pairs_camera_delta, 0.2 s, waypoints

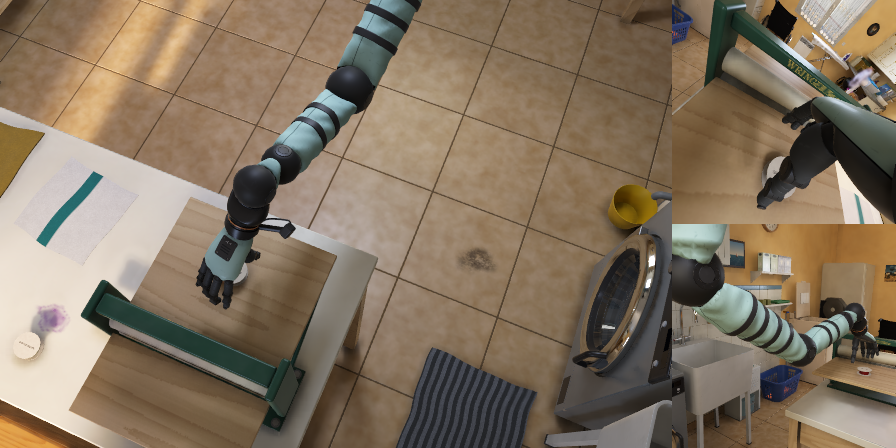R -195 109 1236, -1 39 92, -55 77 -33, 96, tips 15 -12 123, 26 105 124, 5 106 125, -16 106 122, -40 102 103. Base. Camera 1241, 0 -39 -92

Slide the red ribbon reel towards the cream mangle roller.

position x=-14 y=-21 z=+9 rotation rx=+0.0 ry=+1.2 rz=+1.5 thumb thumb_x=+0 thumb_y=+0 thumb_z=+0 index index_x=+0 index_y=+0 index_z=+0 ring ring_x=+0 ring_y=+0 ring_z=+0 | base forward=+1 left=+0 turn_left=+0.0
